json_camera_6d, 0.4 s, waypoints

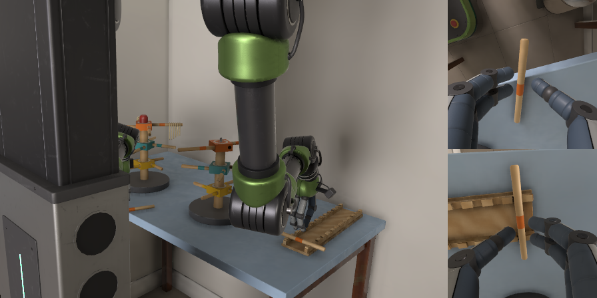R 223 213 1183, -9 98 21, -64 10 -76, 16, tips 0 -17 146, 12 15 146, -12 16 147. L -340 162 1382, -4 96 26, -44 -25 86, 21, tips 0 20 146, 12 -19 147, -12 -18 147. Base. Camera 582, 4 -96 -26
{"right": {"position": [0.223, 0.213, 1.183], "rotation": [0.762, 0.196, -0.617, -0.642, 0.104, -0.760], "gripper": 0.016, "thumb": [0.000, -0.017, 0.146], "index": [0.012, 0.015, 0.146], "middle": [-0.012, 0.016, 0.147]}, "left": {"position": [-0.340, 0.162, 1.382], "rotation": [-0.898, 0.081, -0.433, -0.439, -0.250, 0.863], "gripper": 0.021, "thumb": [0.000, 0.020, 0.146], "index": [0.012, -0.019, 0.147], "middle": [-0.012, -0.018, 0.147]}, "base": [0.000, 0.000, 0.000]}

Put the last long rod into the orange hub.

{"right": {"position": [0.222, 0.250, 1.193], "rotation": [0.762, 0.197, -0.617, -0.642, 0.104, -0.760], "gripper": 0.016, "thumb": [0.000, -0.017, 0.146], "index": [0.012, 0.016, 0.147], "middle": [-0.012, 0.015, 0.147]}, "left": {"position": [-0.341, 0.195, 1.389], "rotation": [-0.894, 0.082, -0.441, -0.447, -0.249, 0.860], "gripper": 0.021, "thumb": [0.000, 0.020, 0.145], "index": [0.012, -0.018, 0.146], "middle": [-0.012, -0.018, 0.146]}, "base": [0.000, 0.000, 0.000]}
